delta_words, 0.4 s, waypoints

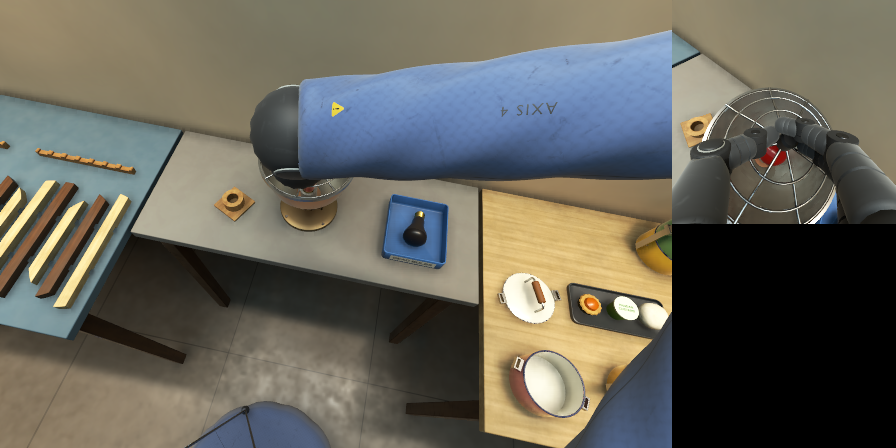R -33 540 464, -2 72 70, 92 -26 30, 8, tips 0 -17 174, 15 -2 171, -15 28 178. Base. Camera 779, 5 88 47, 100 -6 0

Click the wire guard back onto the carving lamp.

R right 1 up 47 near 7 open 77t500463503i500555507m500529500 B500500500
